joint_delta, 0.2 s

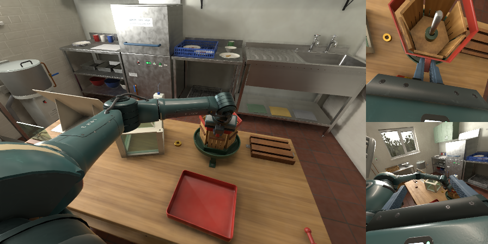R joints 47 35 24 129 -64 89 0, 310 -199 611, 27 96 -7, 96 -27 4, 110. L joints 73 28 -81 79 -127 79 67, 614 163 204, 40 11 -91, 26 -97 0, 14. Torso joints 469. Base. Head 30 38. Camera 105 43 650, 68 39 -62, 50 -87 0

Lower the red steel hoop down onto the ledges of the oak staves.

R500500501501501500500500 L492501496503486491509487 B500500500 E500500
